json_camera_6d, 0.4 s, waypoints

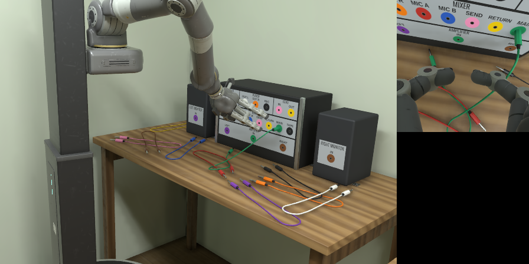R 160 -48 1768, 50 55 67, 73 14 -67, 23, tips 0 -24 158, 30 125 157, 0 22 160, -30 125 157. Camera 599, 3 -96 -27
{"arm": {"position": [0.160, -0.048, 1.768], "rotation": [0.465, -0.820, 0.334, 0.732, 0.144, -0.666], "gripper": 0.023, "thumb": [0.000, -0.024, 0.158], "index": [0.030, 0.125, 0.157], "middle": [0.000, 0.022, 0.160], "ring": [-0.030, 0.125, 0.157]}}

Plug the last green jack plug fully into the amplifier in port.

{"arm": {"position": [0.109, -0.029, 1.833], "rotation": [0.423, -0.761, 0.491, 0.807, 0.071, -0.586], "gripper": 0.023, "thumb": [0.000, -0.024, 0.158], "index": [0.030, 0.125, 0.157], "middle": [0.000, 0.022, 0.160], "ring": [-0.030, 0.125, 0.157]}}
